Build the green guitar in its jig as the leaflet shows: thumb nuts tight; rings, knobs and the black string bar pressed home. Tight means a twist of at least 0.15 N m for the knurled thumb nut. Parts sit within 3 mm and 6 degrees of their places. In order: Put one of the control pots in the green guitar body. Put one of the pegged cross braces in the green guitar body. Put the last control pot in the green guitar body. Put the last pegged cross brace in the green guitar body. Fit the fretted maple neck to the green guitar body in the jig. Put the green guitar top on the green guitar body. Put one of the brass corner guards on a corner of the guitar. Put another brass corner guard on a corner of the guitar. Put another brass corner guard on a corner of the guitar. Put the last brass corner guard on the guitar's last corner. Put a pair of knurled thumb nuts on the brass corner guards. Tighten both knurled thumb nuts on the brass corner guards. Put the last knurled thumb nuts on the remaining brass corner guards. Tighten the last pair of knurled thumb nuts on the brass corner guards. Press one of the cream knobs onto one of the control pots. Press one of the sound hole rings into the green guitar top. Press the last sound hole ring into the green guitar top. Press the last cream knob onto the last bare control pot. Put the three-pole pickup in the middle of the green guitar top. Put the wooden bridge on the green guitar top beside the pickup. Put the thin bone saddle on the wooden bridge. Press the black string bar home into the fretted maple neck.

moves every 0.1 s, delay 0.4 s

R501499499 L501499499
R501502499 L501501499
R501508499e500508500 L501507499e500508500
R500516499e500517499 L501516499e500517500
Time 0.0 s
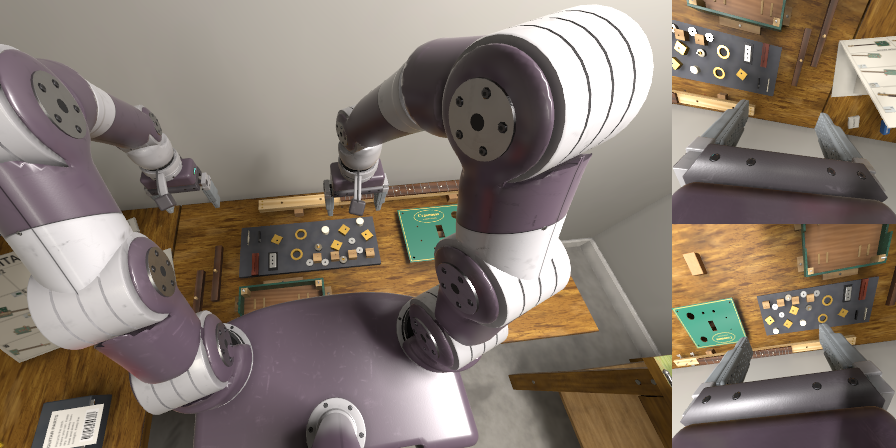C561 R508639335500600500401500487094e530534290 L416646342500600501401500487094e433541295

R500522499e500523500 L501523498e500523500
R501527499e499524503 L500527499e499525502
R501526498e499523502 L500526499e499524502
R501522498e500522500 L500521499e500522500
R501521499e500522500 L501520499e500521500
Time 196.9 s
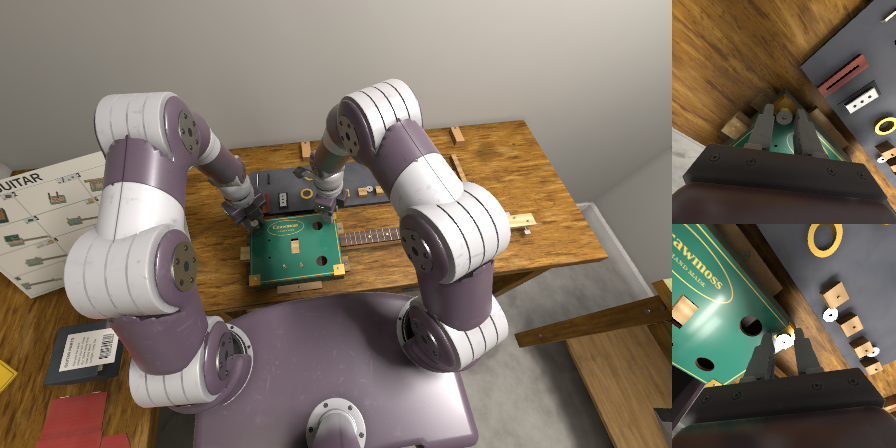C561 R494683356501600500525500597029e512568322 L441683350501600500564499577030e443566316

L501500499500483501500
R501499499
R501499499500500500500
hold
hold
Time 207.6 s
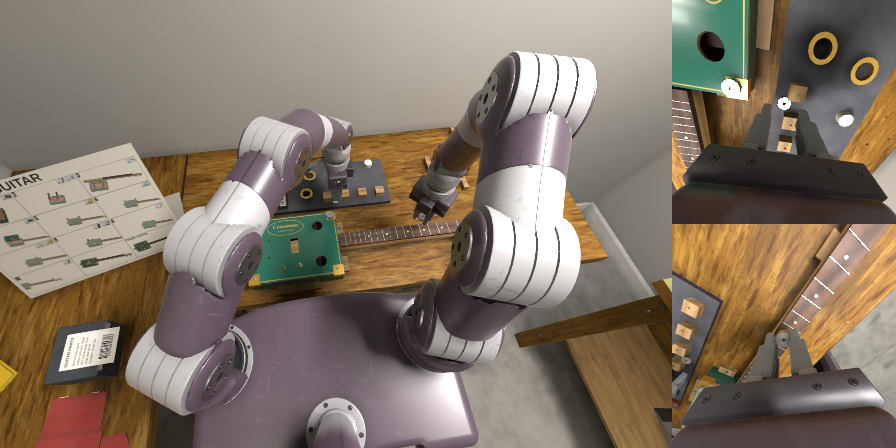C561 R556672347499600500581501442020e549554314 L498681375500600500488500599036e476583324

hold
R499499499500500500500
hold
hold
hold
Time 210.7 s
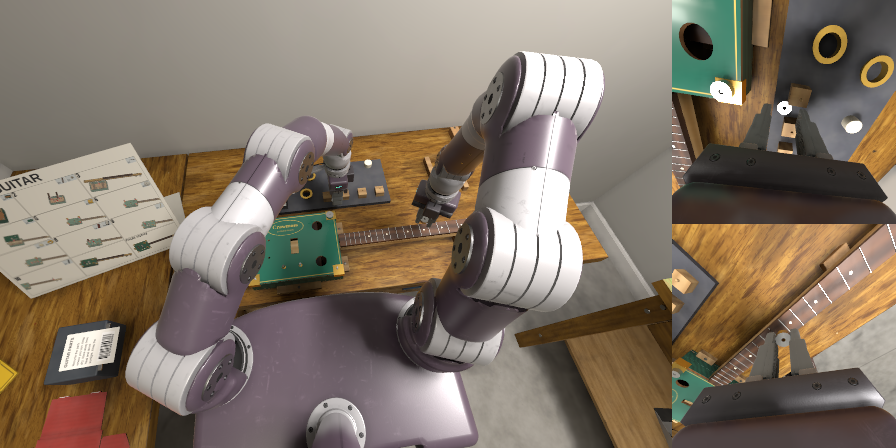C561 R557672345500600500591500458020e550554313 L499687375500600500488500599036e477588325

L499505499
L499505499
L499503499
hold
hold
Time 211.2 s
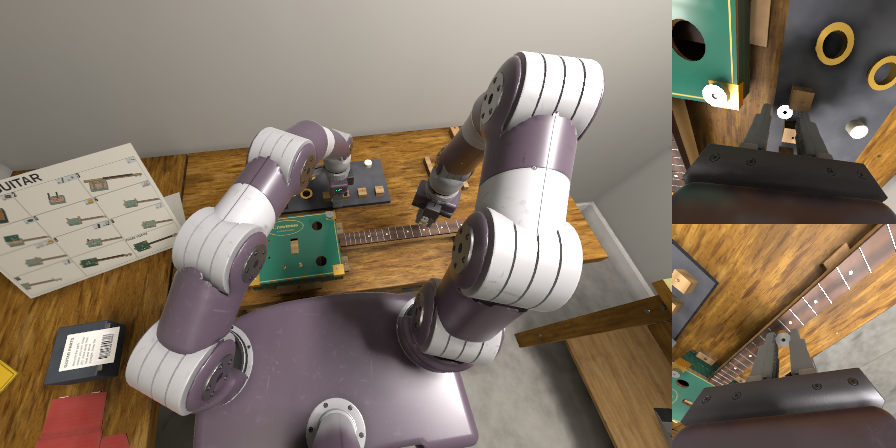C561 R557672345500600500591500458020e550554313 L499690375500600500488500599036e477590325

L499499499501500500464
hold
L499499499500500500500
hold
hold
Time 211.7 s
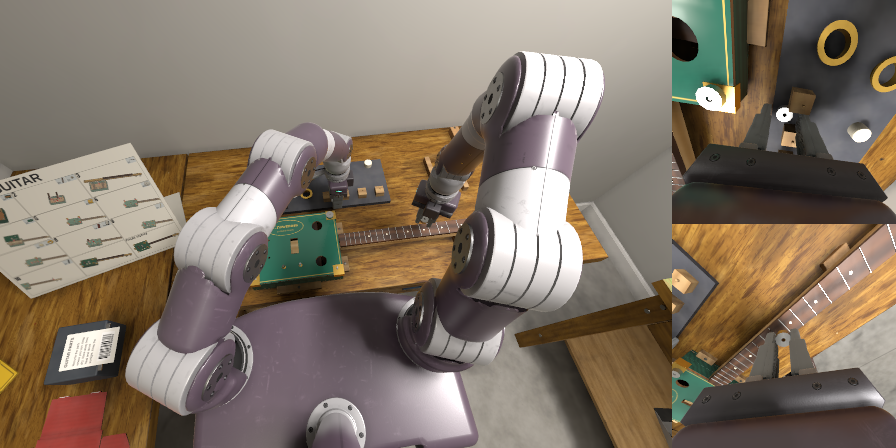C561 R557672345500600500591500458020e550554313 L499692375500600500488500599036e477592326

hold
L500491499
L499481499
L498463498500498500500
L496451497500494500500
L491456495500485500500
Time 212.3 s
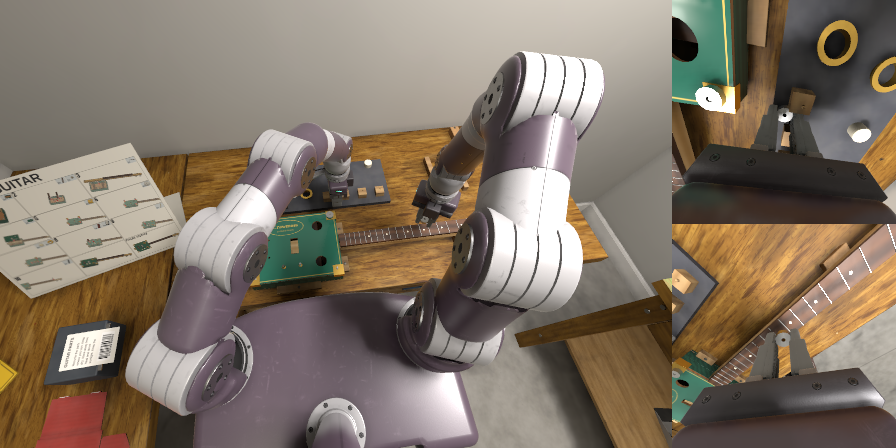C561 R557672345500600500591500458020e550554313 L499692375500600500488500599021e477592326

L486472492499475500500
L481487490499466500500
L478495488500460501500
L476498487500458501500
L475499487500457500500
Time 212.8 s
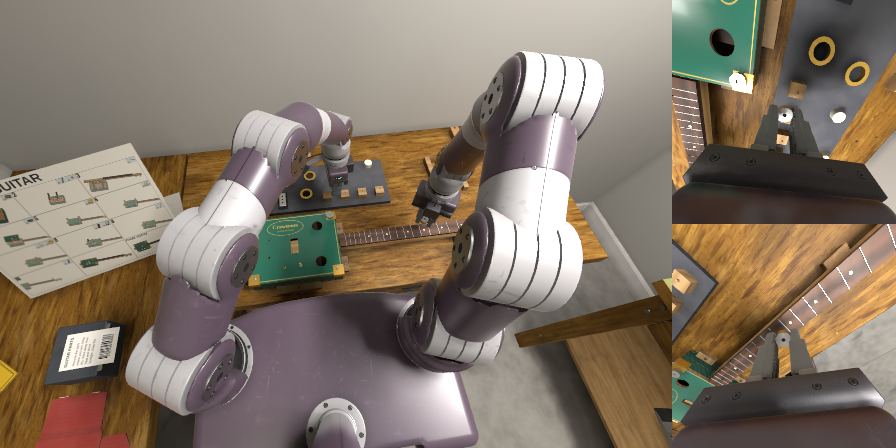C561 R556672345500600500591500458020e550554313 L498675374500600501478499598021e475578322

L476498487500457500500
L476499487499457500500
L476499487499457500500
L476499487500457500500
L476499487500457501500
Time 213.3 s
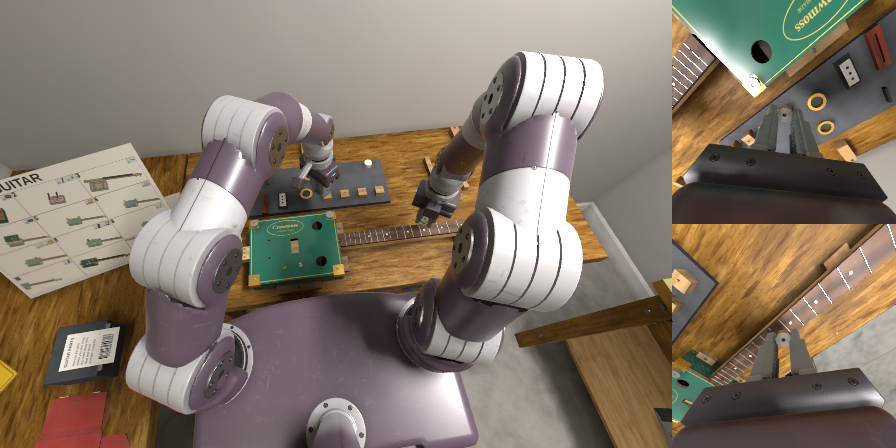C561 R557672345500600500591500458020e550554313 L487672369500600501420500561021e469570319

L476499487500457501500
L476499487500457500500
L476499487500457500500
L476499488500457500500
L476499487499457501500
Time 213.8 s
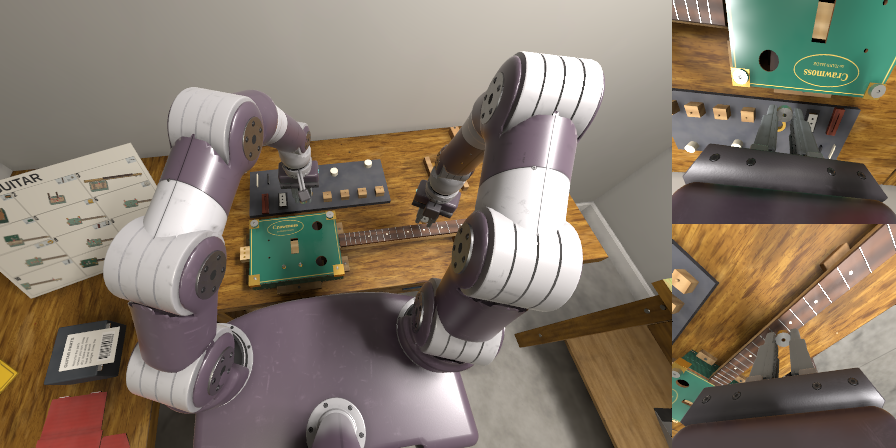C561 R557672345500600500591500458020e550554313 L475672363500600501401500487021e462565316

L477499487500457501500
L476499487500457501500
L476499488500457500500
L477499487500457500500
L477499487500457500500
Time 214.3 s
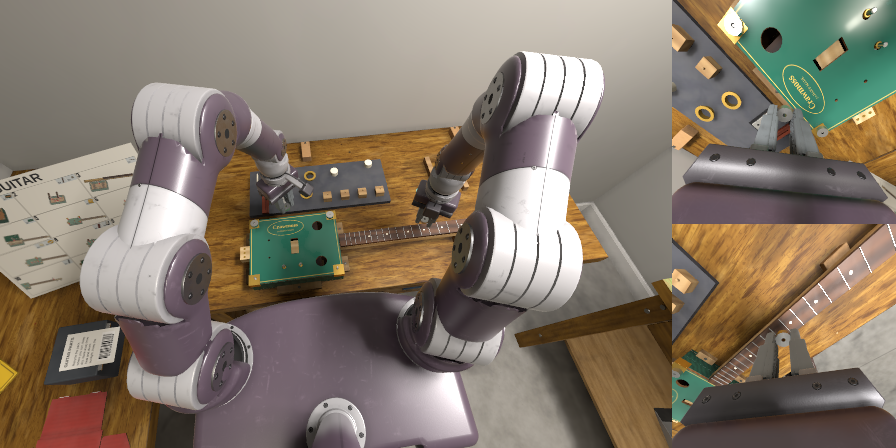C561 R557672345500600500591500458020e550554313 L462672357500600500438500421021e455561313

L476499487500457501500
L476499488500457501500
L476499487500457501500
L477499488500457500500
L477499487499457500500
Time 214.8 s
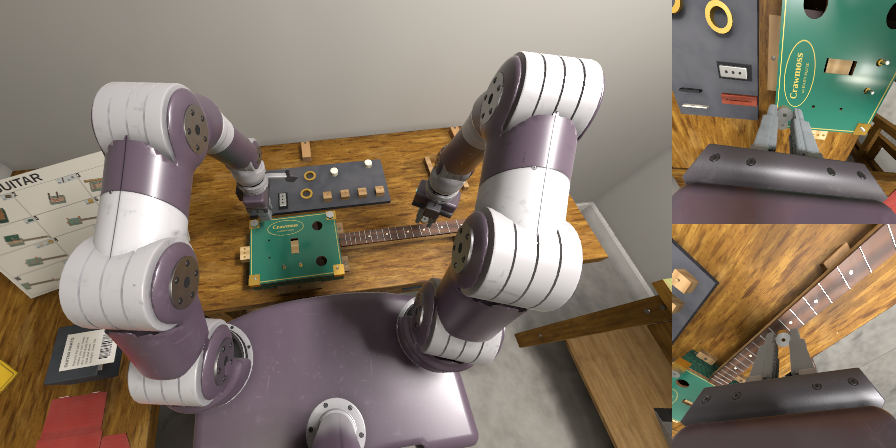C561 R557672345500600500591500458020e550554313 L450672351501600500512500401021e448558310

L478499488499459501500
L478499488500460501500
L481500490500465501500
L484499491500470501500
L488499493500477501500
